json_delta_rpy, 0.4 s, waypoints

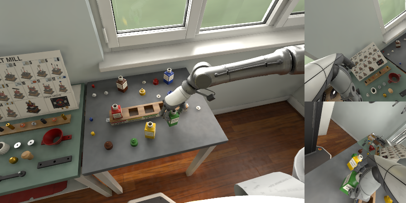R 474 -192 84, 0 0 -100, -13 99 0, 38, tips 14 21 134, 26 75 136, 7 75 135, -11 45 62. L 441 515 482, 0 0 -100, -100 0 0, 104, tips 9 10 133, 25 -112 135, 7 -113 135, -11 -113 131. Base. Head -13 51. Camera 128 -17 656, 61 -14 -78, -23 -97 0

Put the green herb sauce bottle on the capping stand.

{"right": {"position": {"x": 63.3, "y": 57.9, "z": 31.1}, "rotation": {"roll": 0.1, "pitch": 0.2, "yaw": -5.0}, "grip": 0.22, "thumb": {"thumb_x": 2.0, "thumb_y": 22.9, "thumb_z": -5.0}, "index": {"index_x": -1.3, "index_y": -10.9, "index_z": -2.5}, "middle": {"middle_x": 0.0, "middle_y": -11.2, "middle_z": -4.0}, "ring": {"ring_x": 0.0, "ring_y": 1.5, "ring_z": -1.2}}, "left": {"position": {"x": 0.3, "y": 0.7, "z": -0.5}}, "base": {"forward": -0.1, "left": -0.1, "turn_left": 0.0}}
